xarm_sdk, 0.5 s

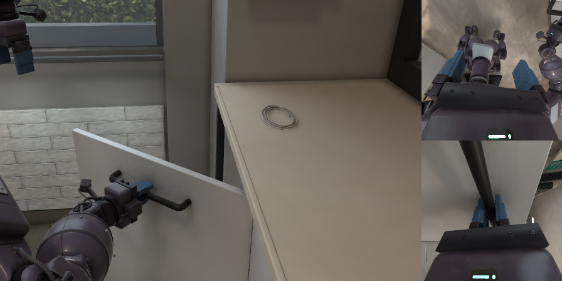R 557 -342 788, 99 7 -8, 8 1 100, 16. L 458 -28 1063, 0 0 -100, 0 -100 0, 94. Camera 9 -978 1372, 69 55 -47, 63 -78 1
right.set_servo_cartesian([557.4, -342.1, 787.7, 94.8, 0.1, 94.3])
right.set_gripper_position(143)
left.set_servo_cartesian([457.8, -28.1, 1063.2, 179.9, 0.0, 0.1])
left.set_gripper_position(850)

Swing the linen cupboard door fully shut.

right.set_servo_cartesian([664.3, -345.6, 787.6, 95.3, -0.6, 73.8])
right.set_gripper_position(3)
left.set_servo_cartesian([458.2, -29.1, 1063.3, 180.0, 0.0, 0.1])
